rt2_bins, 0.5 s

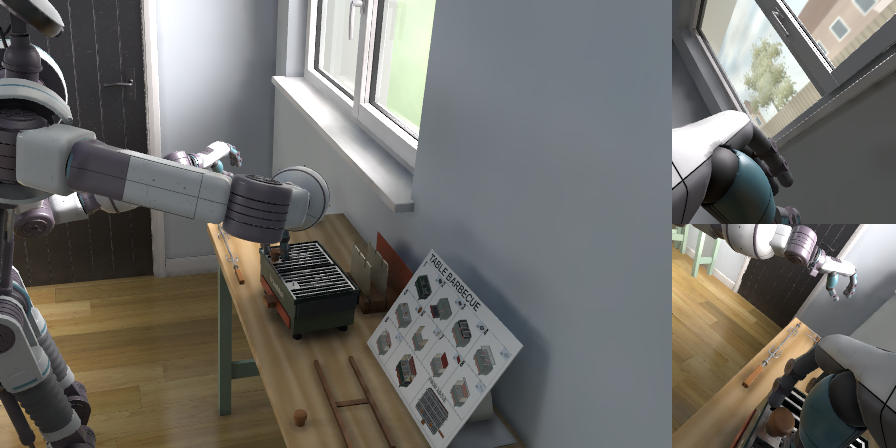R 617 -9 158, -1 0 -100, -9 100 1, 10, tips 5 38 153, 40 80 155, 9 56 87. L 649 550 184, 60 41 -69, -56 -40 -73, 24, tips 22 -36 153, 30 -80 155, 6 -81 155. Base. Camera 43 -1601 1053, 38 82 -43, 92 -39 7

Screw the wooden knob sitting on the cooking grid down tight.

0 128 128 128 128 128 128 255 136 137 128 123 118 126 128 128 128 128 128 128 128 128 128 202 128 128 128 128 128 128 128 128 128 128 128 128
